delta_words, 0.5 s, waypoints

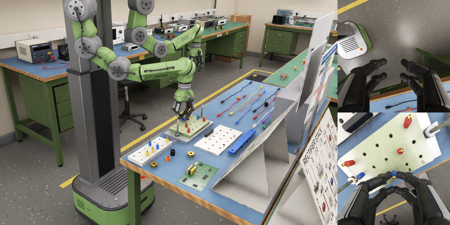R 89 618 1257, 1 100 0, -91 1 -41, 5, tips 19 -10 146, 18 12 145, -18 5 143, -18 -4 143. L 189 551 1851, 0 100 0, 84 0 55, 30, tips 18 23 146, 18 -23 147, -18 -23 147, -18 23 147. Base. Camera 1472, 1 43 90, 100 -3 0

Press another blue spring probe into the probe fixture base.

R left 3 down 11 away 1 tipaway 0 close 5t500525485i501465478m500472482r500528481 L right 0 open 1t500500501i500500500m500500500r500500500 B500500500
